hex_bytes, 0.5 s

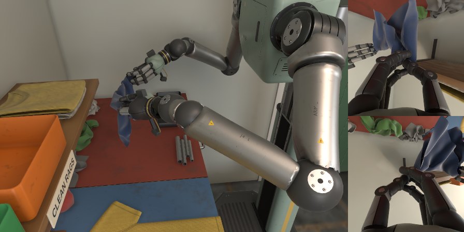R -180 435 962, -81 37 -46, 50 1 -87, 0, tips 0 -4 145, 23 -5 142, 0 12 149, -23 -6 142. L -169 420 716, -68 34 65, -69 1 -72, 0, tips 0 2 143, 23 2 143, 0 -13 148, -23 2 143. Base. Camera 1511, -1 54 84, 100 3 0

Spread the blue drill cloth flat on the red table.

7D87AA7C281B802809FFF80080080080080080080080080080080080082386F7927D280D7E8FFF800800800800800800800800800800800800800800800
